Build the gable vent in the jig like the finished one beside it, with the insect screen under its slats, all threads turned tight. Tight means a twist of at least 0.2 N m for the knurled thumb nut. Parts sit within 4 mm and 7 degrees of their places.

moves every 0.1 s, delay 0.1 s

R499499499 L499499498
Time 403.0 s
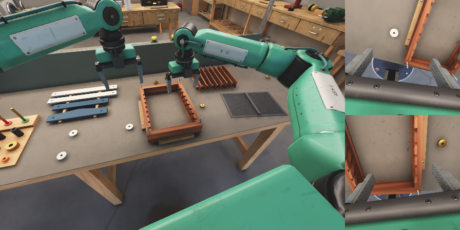C546 R512595379500600499594501535110e598553348 L456575362500600500593500536110e391531296 E480546

E510499
E535496
R500499498 E569493
L500499499 E601489
E621487
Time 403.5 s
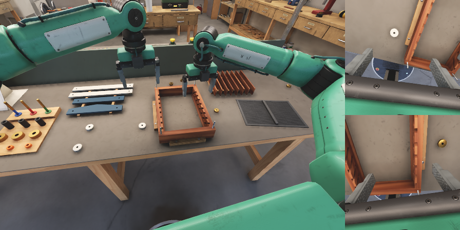C545 R535596375499600499598501519110e615553330 L478576367500600500598500520110e403532313 E489545

E623487
E605489
E572493
hold
hold
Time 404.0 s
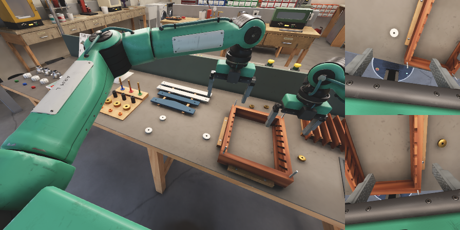C542 R605597335499600499594501466110e650554255 L552577358500600500594500467110e460533351 E520542

hold
hold
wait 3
E487500
E461500
E428500
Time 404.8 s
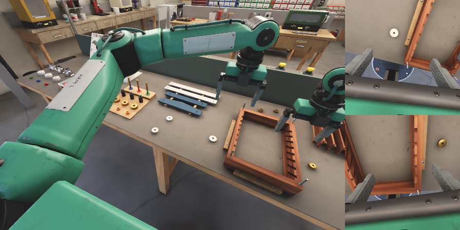C542 R608597333499600499593501463110e651554251 L555577357500600500593500464110e463533352 E522542

E402500
E394500
E408500
E440500
hold
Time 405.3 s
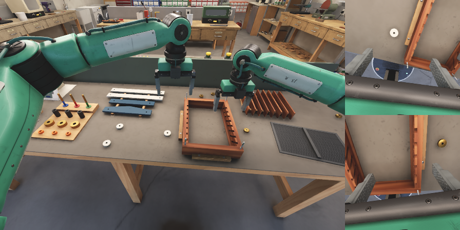C542 R554597369499600499600501507110e627554314 L495577368500600500600500508110e414533324 E496542

hold
hold
hold
hold
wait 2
B502494500
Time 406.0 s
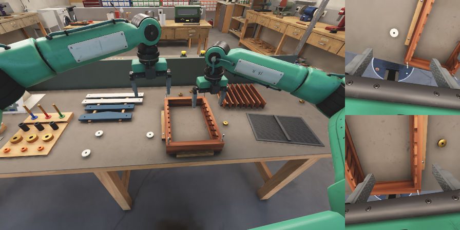C542 R538597374499600499598501518110e617554327 L481577367500600500598500518110e405533314 E490542

B505483500
B508470500
B511460500
B514450500
B516443500
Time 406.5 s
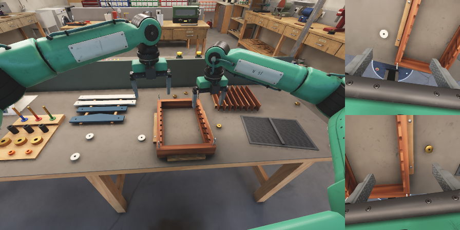C542 R539597374500600499598500517110e615554326 L481577367500600500598500518110e403533313 E490542

B517438500
B518436499
B518435499
B517438500
B516443500
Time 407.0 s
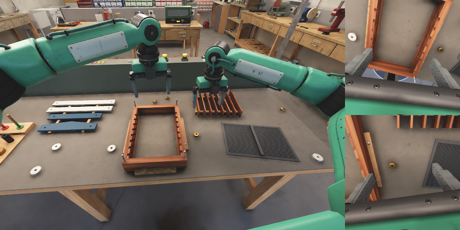C542 R538597374499600499598501518110e617554327 L481577367500600500598500518110e404533314 E490542

B514451500
B511460499
B508471500
B505483500
hold
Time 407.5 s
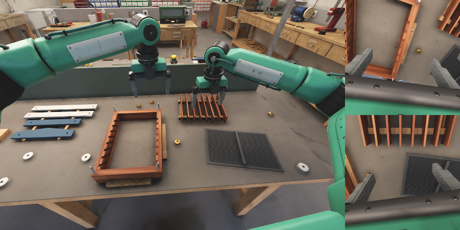C542 R538597373499600499598501518110e616554327 L480577366500600500598501518110e403533313 E490542

hold
hold
hold
R502500500
hold
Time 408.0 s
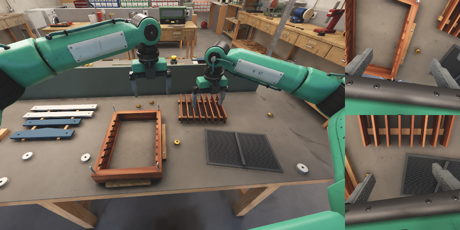C542 R538597374500600499598501518110e618554327 L481577367500600500598500518110e405533314 E490542

hold
hold
R515501477500504500472 L478503485500500500488
R533504456500508500460 L457507472500500500476
R541504444501511500460 L446508464
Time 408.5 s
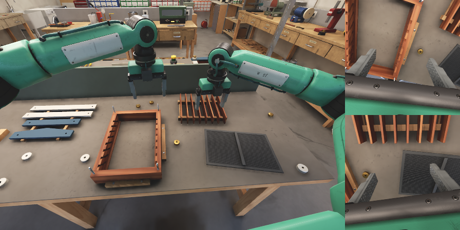C542 R543598368499600499599501514091e620554324 L475578363500600500598501518088e402533312 E490542

R540503443501511500460 L447507463500500500487e447507471
R541505444500510500473 L447509465e448508467
R541506445499510500500 L447509466499500500488e450510464
R541505445499511499500 L447509466e452512461
R539504448500510499500 L446509465499500500488e454512457
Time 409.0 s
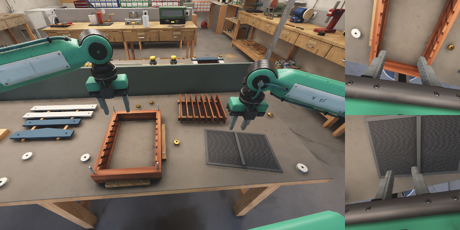C542 R564601340499600500600501495035e644556301 L448583346500600500598500518061e374538297 E490542

R525502465500506499500 L446509465e457512454
L447509465500500500496e461511451
R500500498499501500500 L447509467e464511448
L447509468e468512446
R500499499 L448508466e472512444
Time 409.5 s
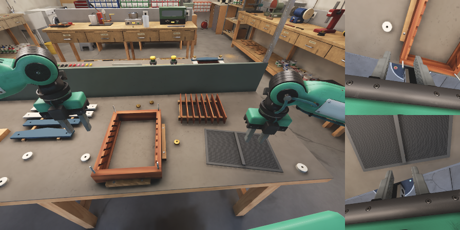C542 R573602329500600500599500487035e653557284 L421588329500600500598500518045e352544272 E490542

L449508465500500500500
L449508466
L452508469
L470505480
L489502492
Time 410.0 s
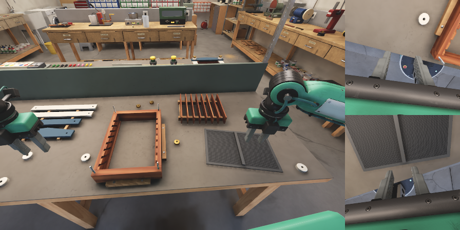C542 R573602329500600500599500487035e653557285 L395592312500600501598500519045e340551241 E490542

hold
hold
hold
hold
R500498497 L501498498
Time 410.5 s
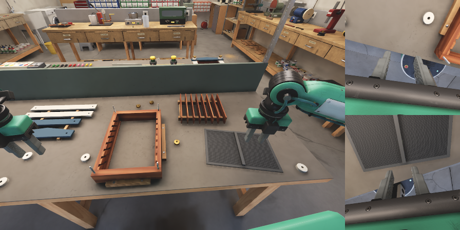C542 R573602329500600500599500487035e653557285 L394592311500600500598500518045e339551238 E490542

L501498498
R500498498
hold
hold
L500499499
R501509500
